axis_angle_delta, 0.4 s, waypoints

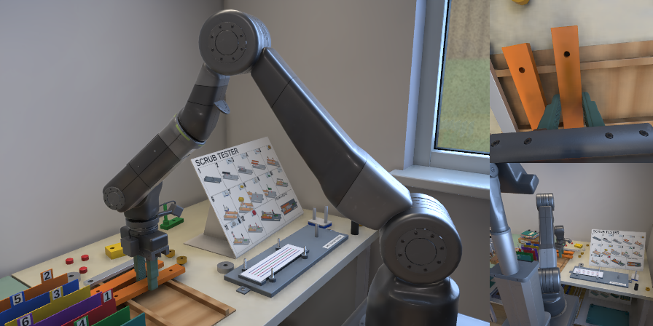R 586 135 31, 0 0 -100, -100 6 0, 30. Base. Camera -115 690 508, 59 -77 -24, -80 -61 -1

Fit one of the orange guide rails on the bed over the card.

position: -0.3 -0.6 1.9; rotation: 0.27 0.96 -0.08 0.2; gripper: 2.3
base: 0.0 -0.1 0.0
